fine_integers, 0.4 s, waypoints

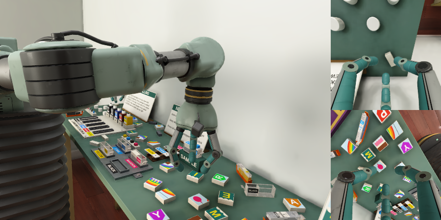R 410 -541 129, 0 0 -100, -34 94 0, 45, tips 0 -30 147, 26 15 147, -26 15 147. L 643 467 48, 6 1 -100, -50 86 -2, 39, tips 0 28 147, 24 -14 147, -23 -14 146. Base. Camera 64 -918 390, 55 79 -26, 83 -56 5
40965,-54116,12901,5456,-30918,14,4480,0,-3049,14671,2627,1508,14662,-2648,1498,14696,64269,46711,4844,-8031,29787,-122,3855,0,2751,14672,2355,-1377,14691,-2339,-1356,14635,0,0,0

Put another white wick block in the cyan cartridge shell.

40962,-54100,12914,5456,-30918,21,4445,0,-3058,14669,2596,1532,14673,-2603,1507,14701,64964,47473,1586,-6964,29458,556,3877,0,2806,14672,2360,-1391,14686,-2297,-1328,14627,-15,-7,0
